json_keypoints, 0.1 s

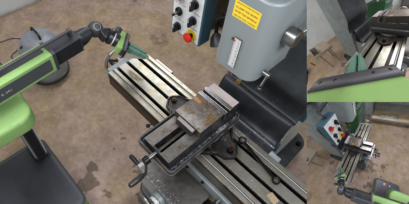R 155 781 999, 63 58 -51, 67 -74 0, 5. Camera 995 102 2047, -45 40 -80, 65 76 1
{"arm": {"points": [78.9, 711.5, 1060.6, 146.6, 790.2, 999.1, 163.5, 771.6, 999.1]}}

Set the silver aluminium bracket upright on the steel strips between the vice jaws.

{"arm": {"points": [79.4, 711.4, 1088.7, 148.8, 788.1, 1027.1, 162.3, 773.3, 1027.1]}}
